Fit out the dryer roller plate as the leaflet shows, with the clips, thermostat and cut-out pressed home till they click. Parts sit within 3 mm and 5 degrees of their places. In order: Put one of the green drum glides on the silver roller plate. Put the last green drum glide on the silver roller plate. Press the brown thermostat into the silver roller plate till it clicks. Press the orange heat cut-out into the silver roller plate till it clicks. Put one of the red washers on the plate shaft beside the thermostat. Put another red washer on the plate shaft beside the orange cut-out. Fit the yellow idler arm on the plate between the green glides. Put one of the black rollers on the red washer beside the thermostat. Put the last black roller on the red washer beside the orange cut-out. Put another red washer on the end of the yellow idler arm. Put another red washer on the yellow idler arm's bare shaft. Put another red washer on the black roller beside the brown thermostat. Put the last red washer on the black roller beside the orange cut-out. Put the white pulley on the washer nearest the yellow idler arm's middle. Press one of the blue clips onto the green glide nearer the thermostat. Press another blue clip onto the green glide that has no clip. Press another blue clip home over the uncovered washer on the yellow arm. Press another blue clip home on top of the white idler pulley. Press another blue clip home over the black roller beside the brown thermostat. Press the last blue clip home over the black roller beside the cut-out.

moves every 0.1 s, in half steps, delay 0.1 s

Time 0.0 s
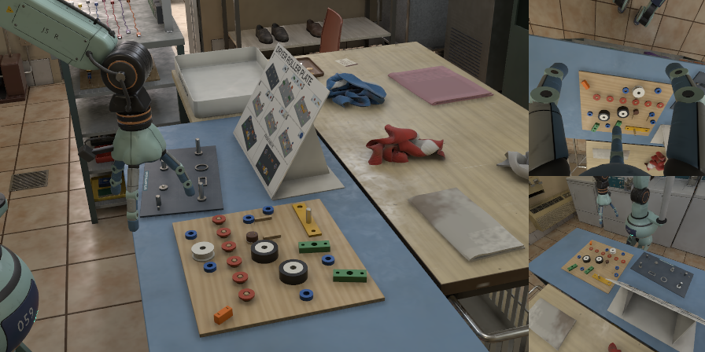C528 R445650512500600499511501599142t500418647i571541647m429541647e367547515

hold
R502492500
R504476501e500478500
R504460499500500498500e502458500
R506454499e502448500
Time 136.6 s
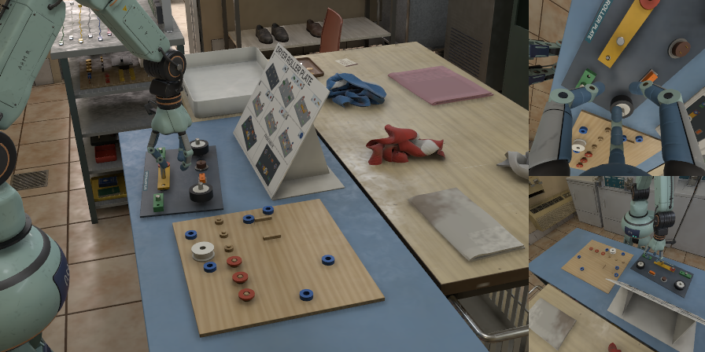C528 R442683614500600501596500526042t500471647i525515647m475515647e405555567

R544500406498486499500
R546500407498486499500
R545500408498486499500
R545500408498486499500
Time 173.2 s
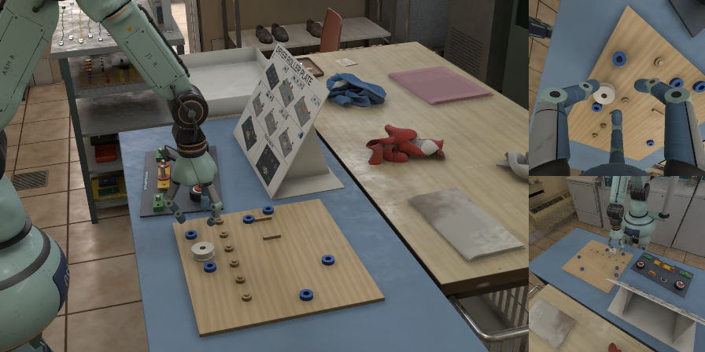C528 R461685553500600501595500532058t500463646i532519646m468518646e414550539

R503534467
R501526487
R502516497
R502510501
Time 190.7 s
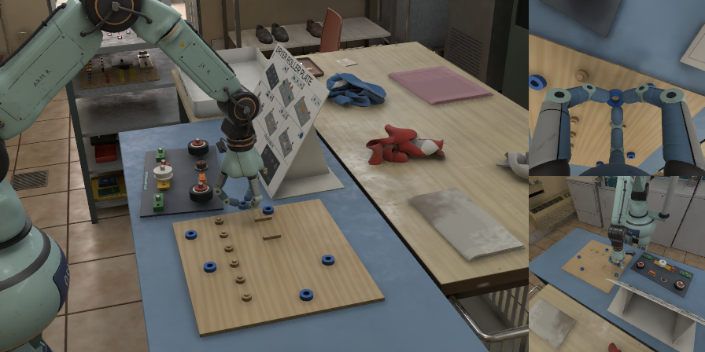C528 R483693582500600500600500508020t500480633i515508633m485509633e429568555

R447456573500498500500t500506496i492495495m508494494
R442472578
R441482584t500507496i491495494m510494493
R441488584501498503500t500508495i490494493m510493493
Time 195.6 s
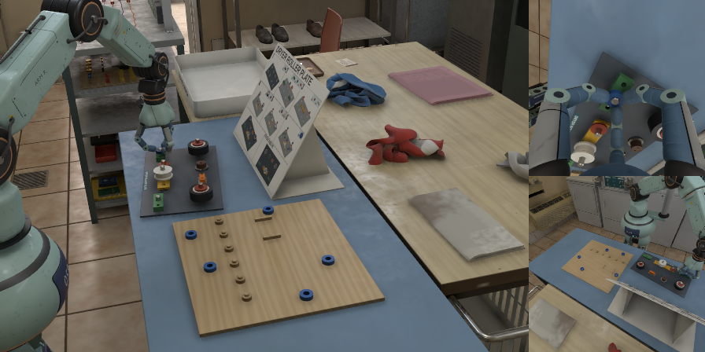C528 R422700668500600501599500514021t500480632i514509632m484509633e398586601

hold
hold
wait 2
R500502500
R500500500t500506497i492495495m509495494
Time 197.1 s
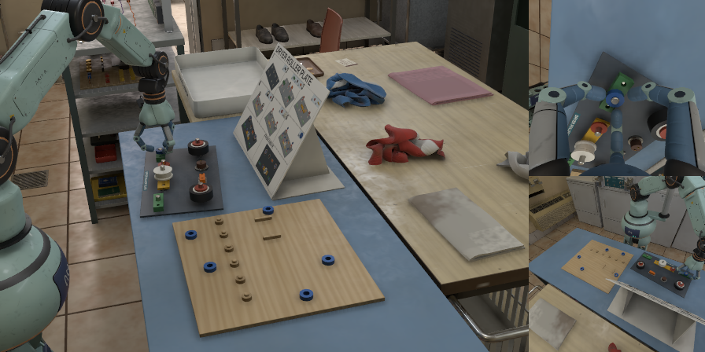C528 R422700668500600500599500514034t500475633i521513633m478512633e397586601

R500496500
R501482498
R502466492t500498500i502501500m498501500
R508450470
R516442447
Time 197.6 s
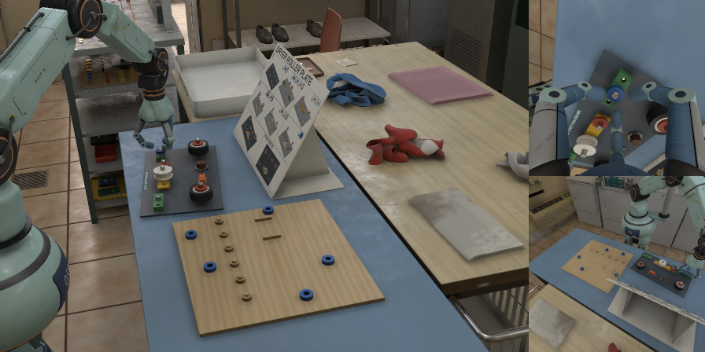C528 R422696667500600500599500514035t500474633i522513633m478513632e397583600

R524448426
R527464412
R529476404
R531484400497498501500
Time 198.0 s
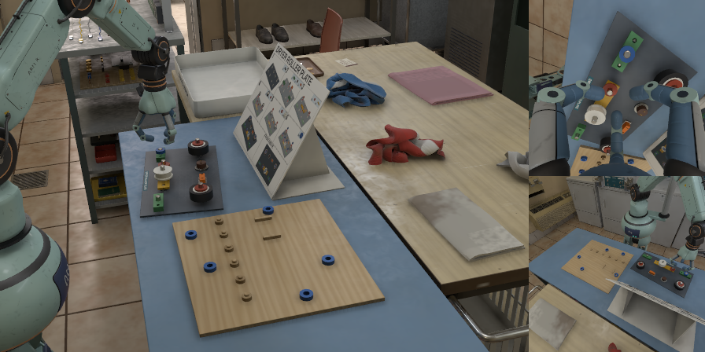C528 R427685652500600501599500514039t500473633i523514633m476513633e398569588

R531490400
R531496400
R530500402
R530500402
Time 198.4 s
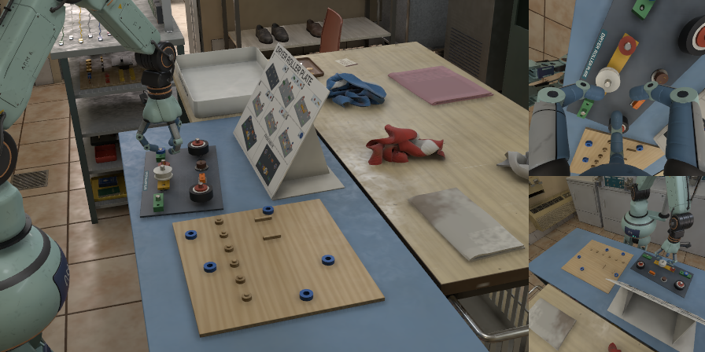C528 R433683630500600500599500515039t500473633i523514633m476513633e401559576

R531500400498498499500
R530500399
R530502399
R531502400
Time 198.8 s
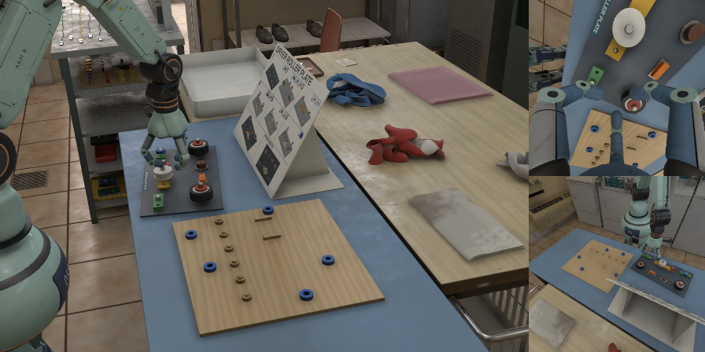C528 R441683605500600500599500516039t500473633i523514633m476513633e404552561

R532504403
R530510402
R530516402498498499500
R531524405
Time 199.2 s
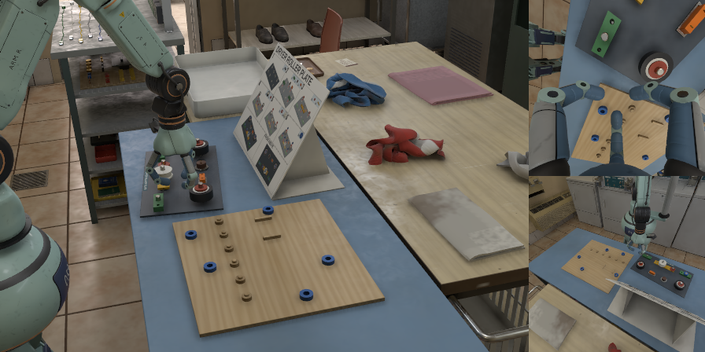C528 R447684586500600500599500516039t500473633i523514633m476513633e407550554

R528536415
R524546426
R517548450
R508546474
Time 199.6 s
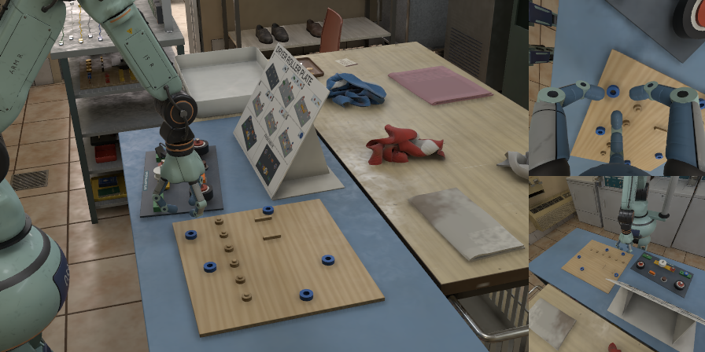C528 R453691567500600500599500517039t500473633i523514633m476513633e414552547

R503534490
R502520497
R500512500
R500508500
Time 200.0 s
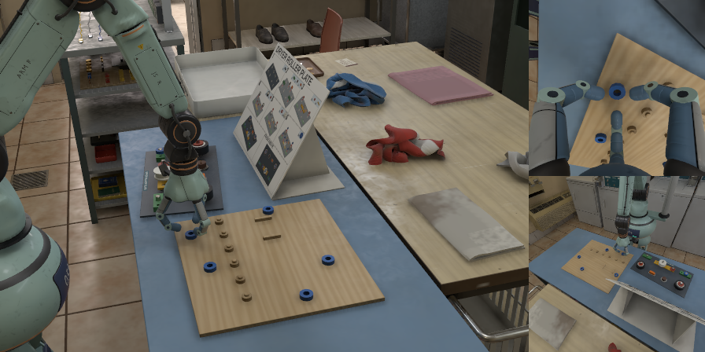C528 R454699563500600500599500517039t500473633i523514633m476513633e420557548

hold
hold
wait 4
R499504502
R498506503
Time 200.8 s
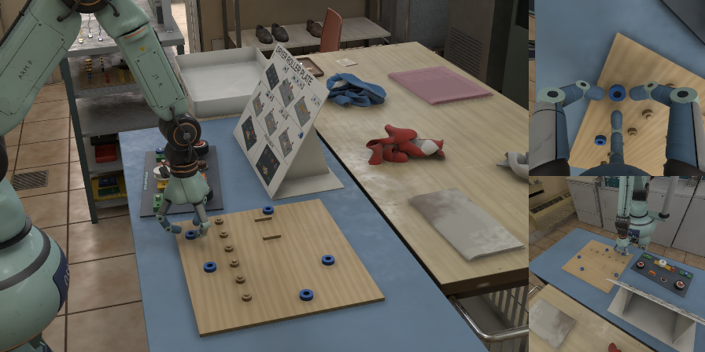C528 R454700563500600500599500517039t500473633i523514633m476513633e421557548

R498506503
R499506502
R500506500
R500506500
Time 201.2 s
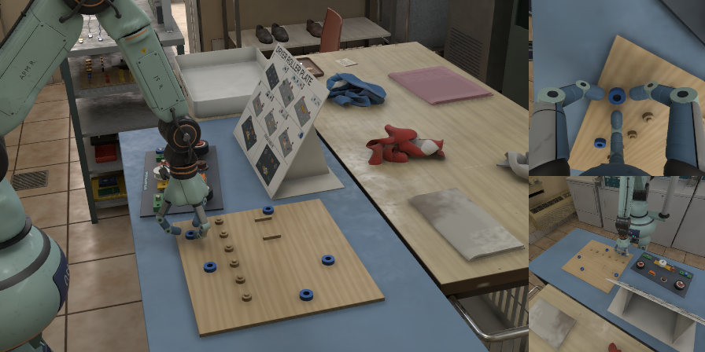C528 R454701564500600500599500517039t500473633i523514633m476513633e422558549

R500508500
R500508500
hold
hold
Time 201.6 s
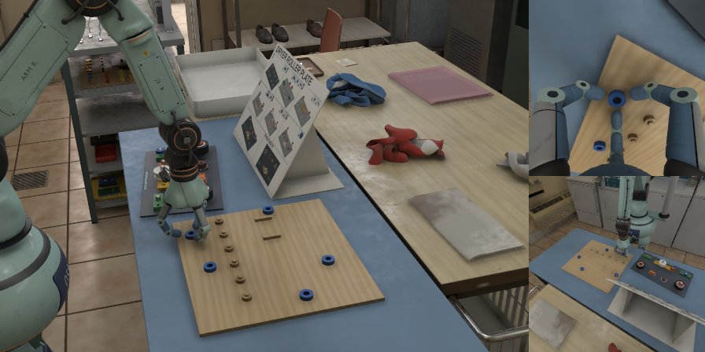C528 R454703564500600500599500517039t500473633i523514633m476513633e423559549

hold
Rt500506500i496497500m504498500
hold
Rt500505500i496497500m504498500
Rt500503500i495497500m504498500
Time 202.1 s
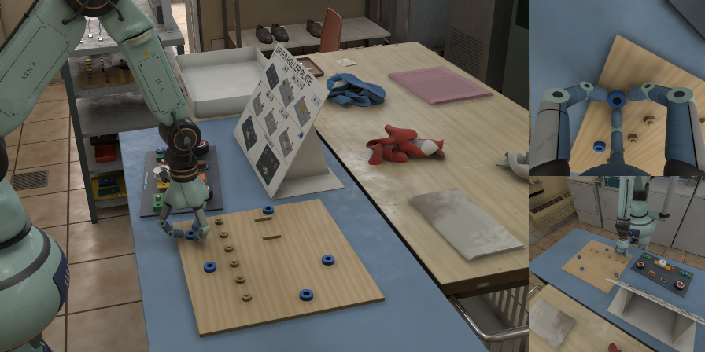C528 R454703564500600500599500517029t500478633i520511633m480512633e423559549

Rt500502500m504498500
Rt500503500i495498500m504498500
Rt500503500i495498500m504497500
Rt500499500i499500500m501500500
Rt500502498i496497497m504498497
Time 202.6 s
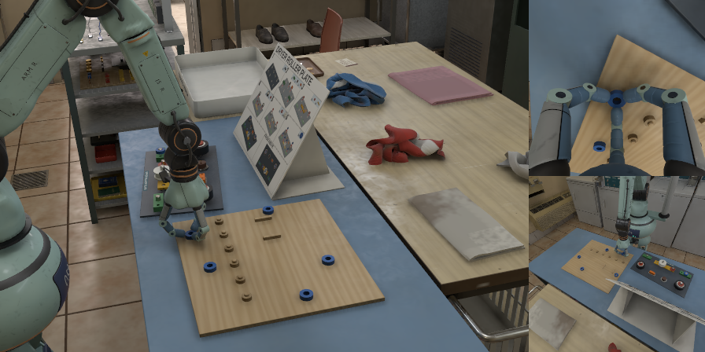C528 R454703564500600500599500517022t500481633i516509634m483509633e423559549

Ri495497496m505498496
R500492500t500504498m506497497
R499476502m505498498
R496456507i494497497m505497498
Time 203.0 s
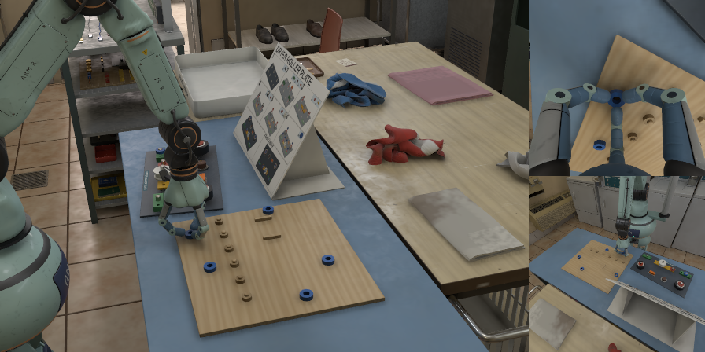C528 R454702564500600500599500517021t500481632i515508632m484509632e422559549

R488434516t500504498m506497497
R477428533i493496496m507496496
R466436552
R457454568502502501500t500506497i492496495m508496495
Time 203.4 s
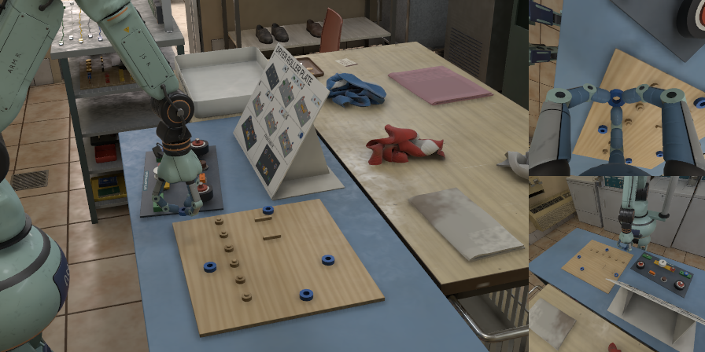C528 R450688569500600500599500517020t500481632i515508633m484509633e412551547

R451474578t500506496i491495494m509495494
R447492580499502502500
R449504581t500507495i490494493m511495493
R451518578502502501500
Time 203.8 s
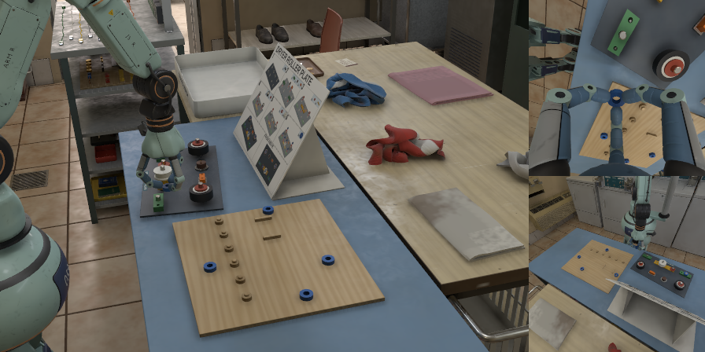C528 R439683586501600499599500515020t500481632i515508633m484509633e403547552

R457532568
R469540551502502501500
R482540531
R492534514
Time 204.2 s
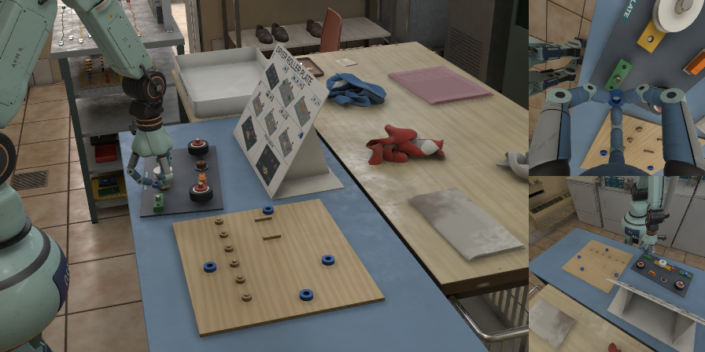C528 R431690600500600499599500514020t500481632i515508633m484509633e402551563

R496524502
R498516499
R500508500
R500504500
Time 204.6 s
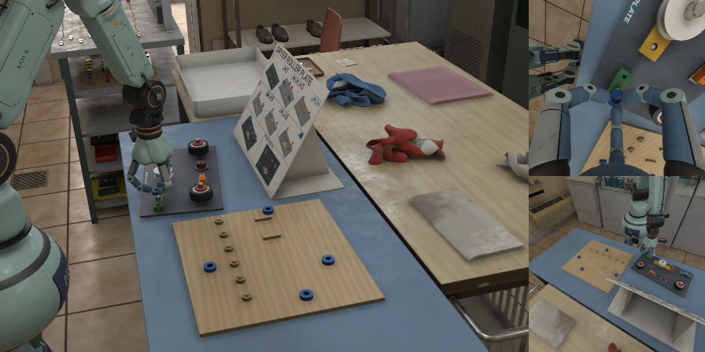C528 R430694600500600500599500514020t500481632i515508633m484509633e404555567

R500502500
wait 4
Rt500508496m512494493
hold
hold
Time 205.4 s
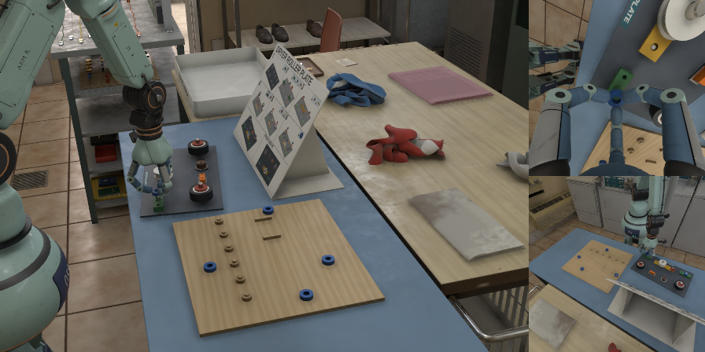C528 R430695601500600500599500514020t500481632i515508633m484509633e405555567

R499502502
R499504502
R501508503
R501510503
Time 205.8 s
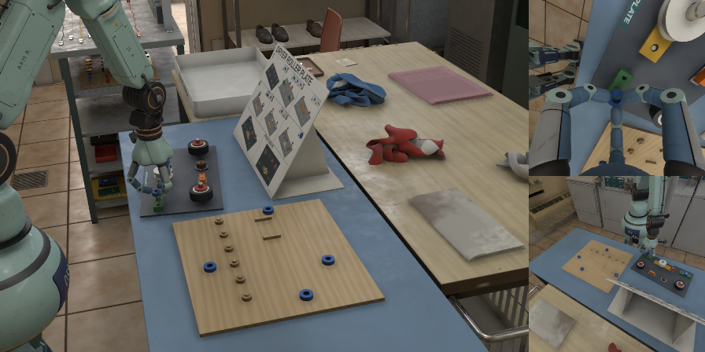C528 R430695601500600500599500514020t500481633i515508633m484509633e405556568

R499510502
R500510500
R500510500
R500510500
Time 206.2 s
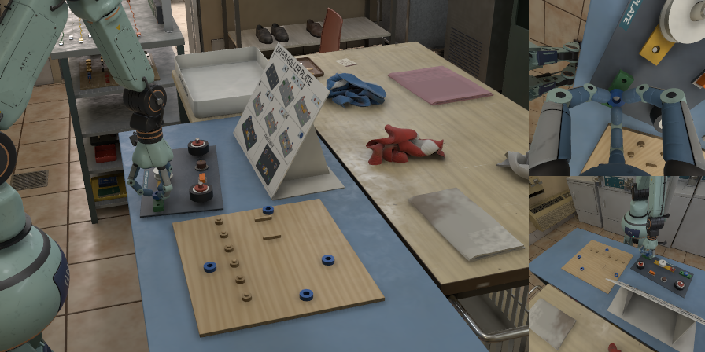C528 R430697601500600500599500514020t500481633i515508633m484509633e406557569

R500510500
R500510500
R500510500
R500514500
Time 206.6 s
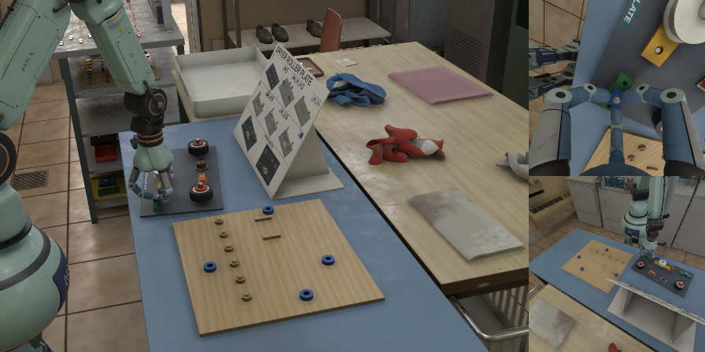C528 R430699601500600500599500514020t500481632i515509633m484509633e407558570

R500518500
R500520500
R500524500
R502500501
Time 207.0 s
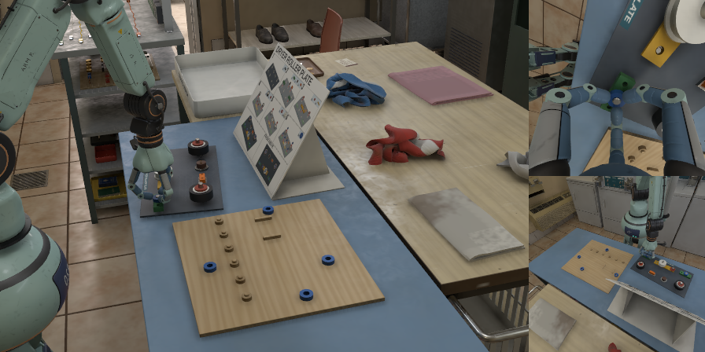C528 R430700601500600501599500514021t500481631i515509632m484509632e407558570

hold
Ri489493492m511494492
hold
hold
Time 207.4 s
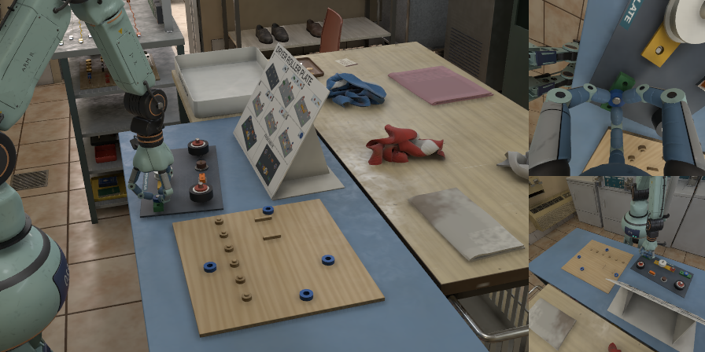C528 R430700601500600500599500514020t500481632i515509632m484509633e407558570

hold
R500500500
Rt500506497i491495495m509495495
Rt500502499i497498498m503498498
Rt500499500i501500500m499500500
Rt500497500i503502500m497502500
R500500500t500494500i505503500m495503500
Ri506504500m495503500
hold
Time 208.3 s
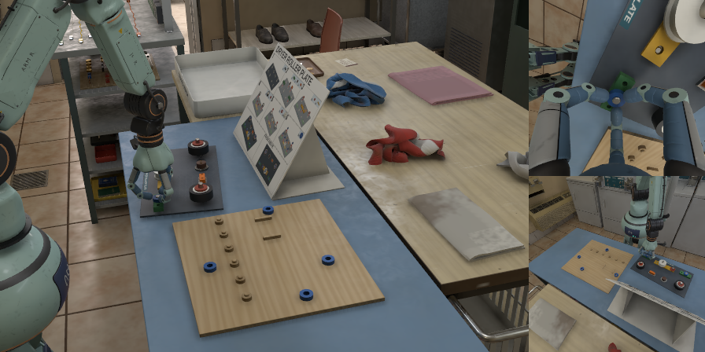C528 R430700601500600500599500514026t500478632i517510632m481510633e407558570

hold
R500496500
R503480499
R508462498t500497500i502501500m498502500
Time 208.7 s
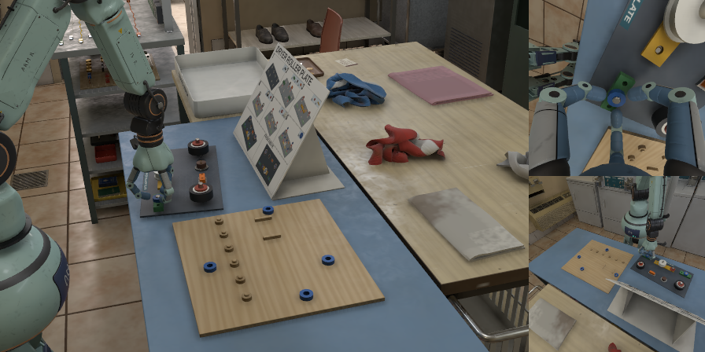C528 R430699601500600500599500514034t500475632i522513632m478512633e407558570

R531446494500498500500
R556438490500496500500t500498500
R580448485500494500500
R598464482500492500500
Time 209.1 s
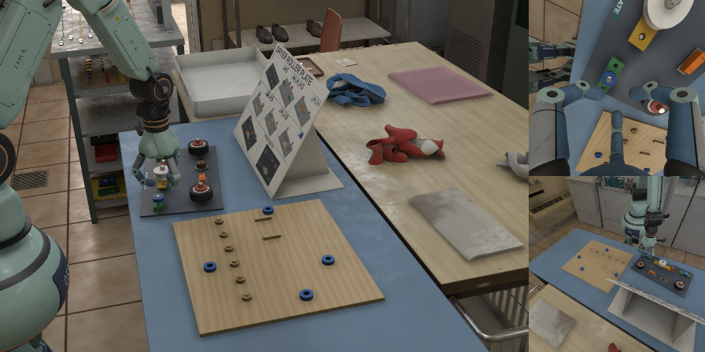C528 R437688600500600500599500515038t500472632i523514632m477514633e405552563

R605478481500490500500
R605490481498488499500
R606498480498488499500
R608502481500488500500
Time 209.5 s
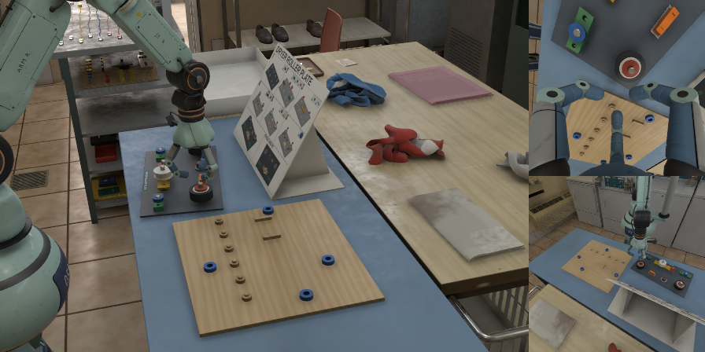C528 R462683595500600500597500524039t500472632i523514632m476514633e415557558

R608510481501490498500
R605520481499490497500
R597534484499492497500
R584546486501494498500
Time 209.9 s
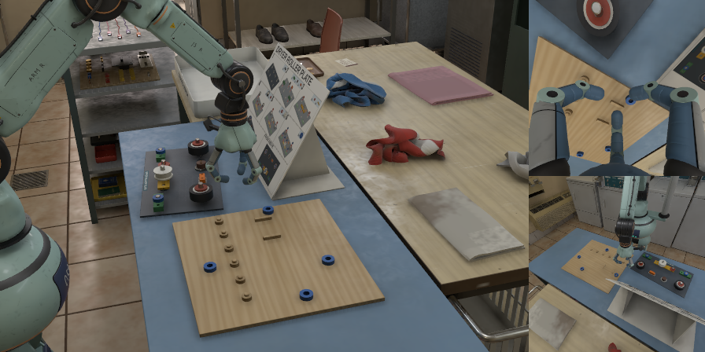C528 R483685591499600500595501531039t500472632i523514632m476514633e425565558

R557554489
R531552494499498497500
R513540498
R504526500
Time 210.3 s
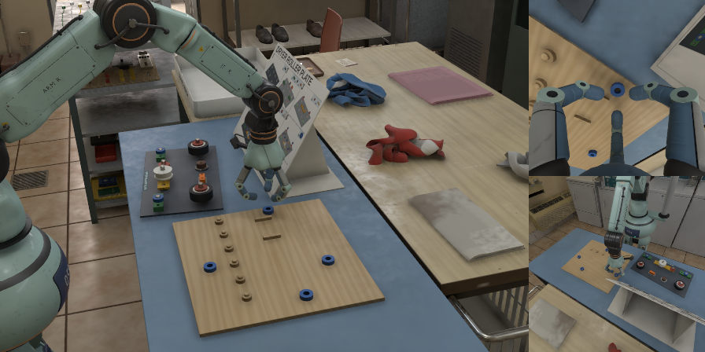C528 R496696588499600500594501534039t500472632i523514632m476514633e435577558

R500514500
R499508502
hold
hold
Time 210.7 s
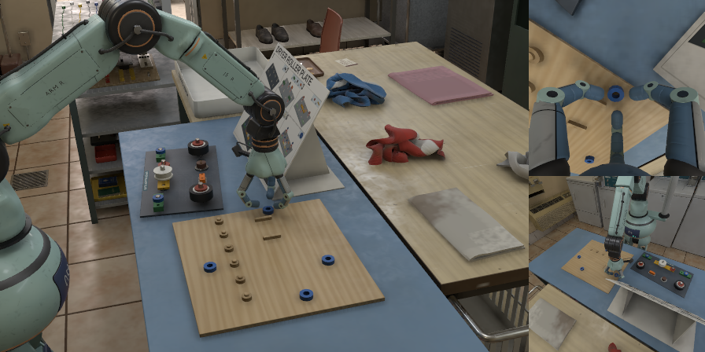C528 R497700588500600500594500534039t500472632i523514632m476514633e437580559

hold
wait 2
R499502497
R499506497
R500508496
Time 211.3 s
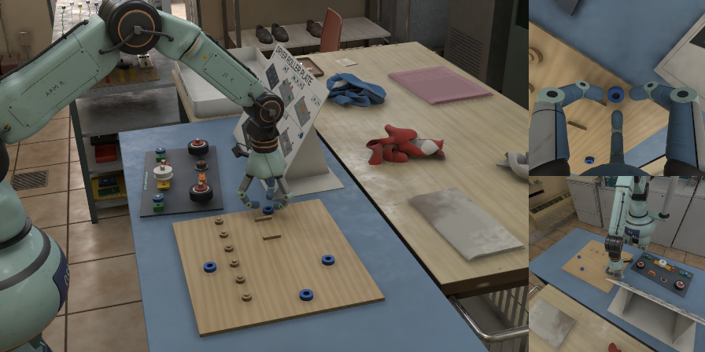C528 R497700588500600500594500534039t500472632i523514632m476514633e437580559

R500508496
R501508498
R500508500
R500508500
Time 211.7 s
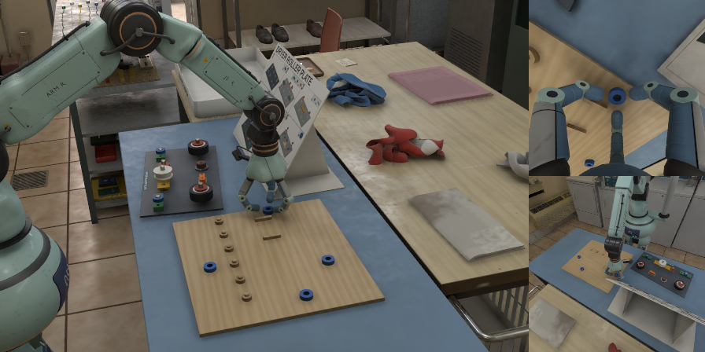C528 R497702588500600500594500534039t500472632i523514632m476514633e437581559

R500508500
R500506500
hold
hold
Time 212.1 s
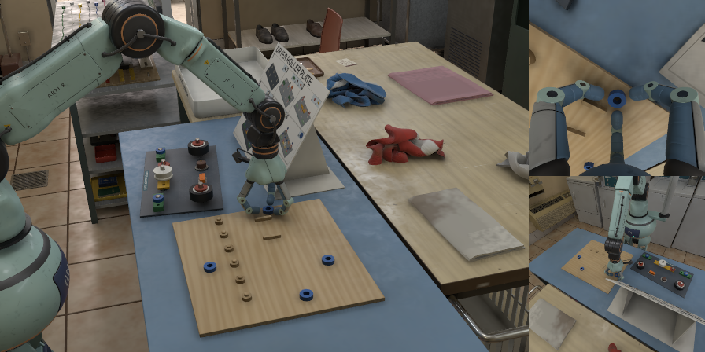C528 R497703588500600500594500534039t500472632i523514632m476514633e438582559

hold
Rt500506500i496498500m504497500
hold
Ri496498500m504497500
Rt500503500i496497500m505497500
Ri496497500m505498500
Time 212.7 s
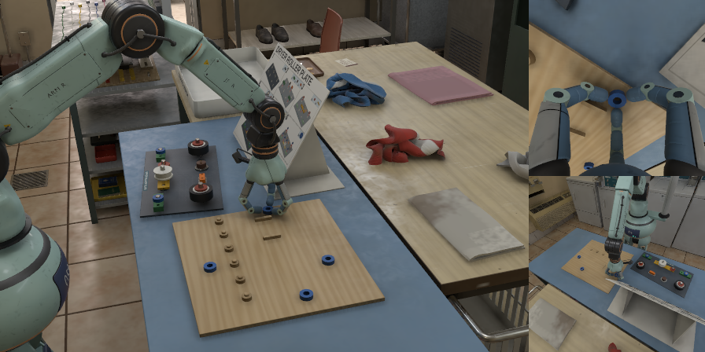C528 R497703588500600500594500534029t500478632i520512632m480511633e438582559

Rt500498500i496497500m505498500
Rt500497500i496498500m505497500
Ri496498500m505497500
Ri496498500m505497499
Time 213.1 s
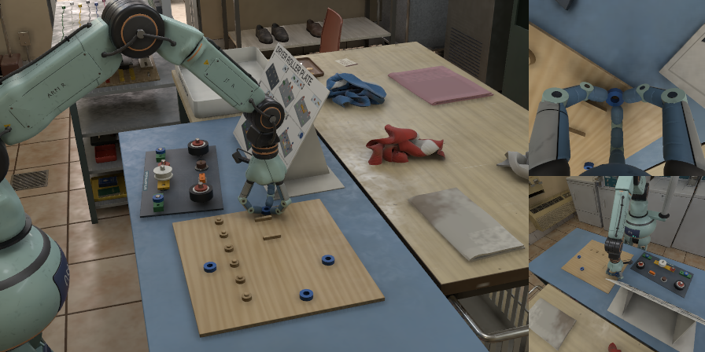C528 R497703588500600500594500534022t500477632i515508633m486508633e438582559

Rt500503500i498499499m502499498
Rt500505498i495498496m505497496
Rt500506498
R500492500t500506498i493496496m507496496
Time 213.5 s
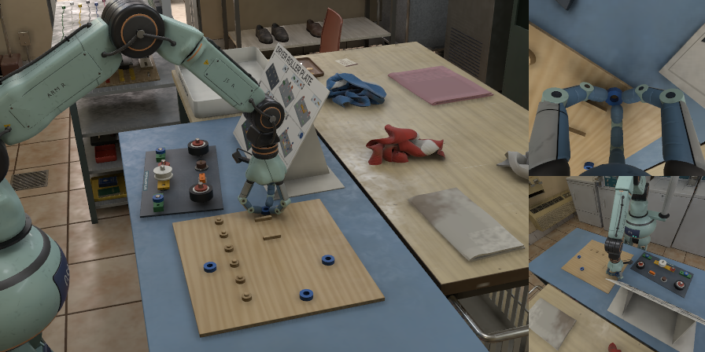C528 R497703588500600500594500534020t500477632i514508633m487508633e438582559

R499474502i493495496m508495495
R487452511500502500500t500507497i493495495m508495494
R470434524t500507496i492494494m509495494
R451432541500502500500
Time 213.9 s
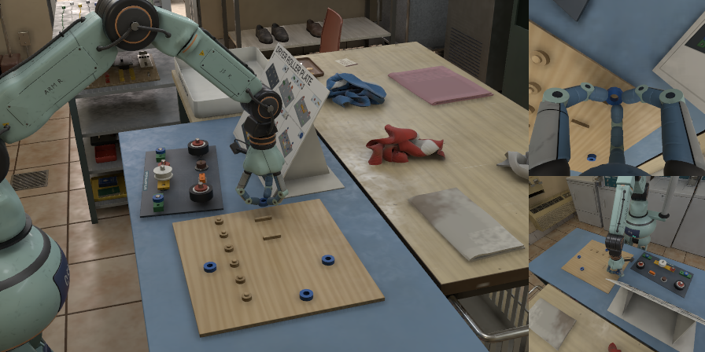C528 R495696589500600500594500533019t500478633i514508633m487508633e436578559

R434446555499504502500t500509495i490494493m510494492
R425462563499506502500
R423476567502508501500t500510494i489493492m512493491
R419484569502508501500
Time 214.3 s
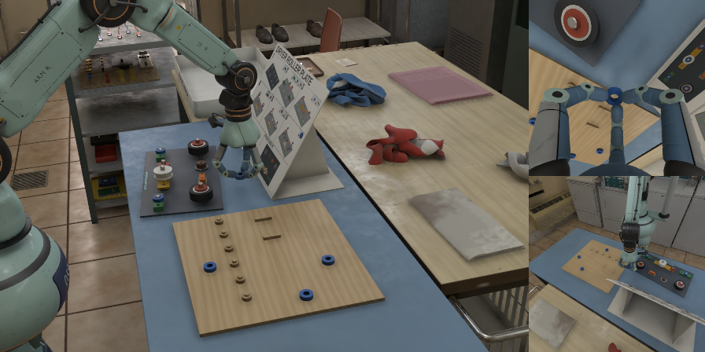C528 R480685602501600500595499530019t500478633i514509633m487508633e425568562

R418490571499508502500
R418496571499508502500
R419498569501508503500
R418500571502508501500
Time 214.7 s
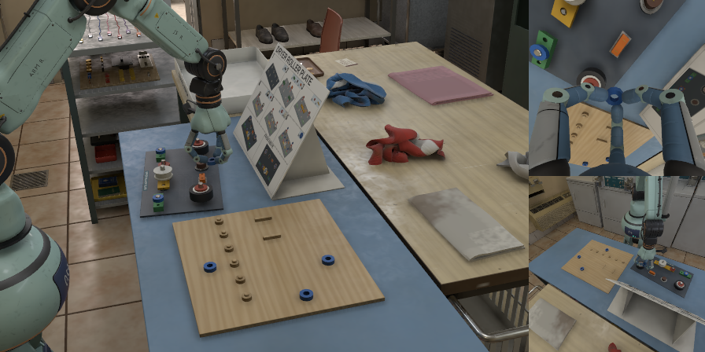C528 R462683618500600499597500524019t500478633i514509633m487508633e416564569

R419502569500508500500
R419506569500508500500
R419510569501506503500
R420514567501506503500
